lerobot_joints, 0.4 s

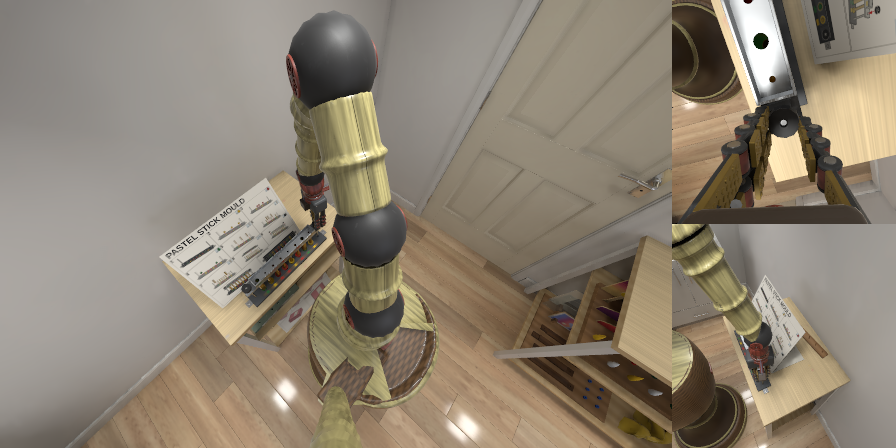R joints 26 20 10 129 0 20 -103, 402 -177 937, -1 0 -100, 97 -22 -1, 28. Torso joints 276. Base. Camera 22 139 1751, 33 -38 -86, -75 -67 0
{"j1.pos": 25.7, "j2.pos": 20.2, "j3.pos": 10.2, "j4.pos": 129.2, "j5.pos": -0.1, "j6.pos": 20.5, "j7.pos": -102.6, "grip.pos": 21, "t1.pos": 275.7, "forward.pos": 0.0, "left.pos": 0.0, "turn_left.pos": 0.0}

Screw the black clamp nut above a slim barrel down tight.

{"j1.pos": 25.7, "j2.pos": 20.1, "j3.pos": 10.2, "j4.pos": 129.2, "j5.pos": 0.0, "j6.pos": 20.6, "j7.pos": -102.2, "grip.pos": 31, "t1.pos": 275.7, "forward.pos": 0.0, "left.pos": 0.0, "turn_left.pos": 0.0}
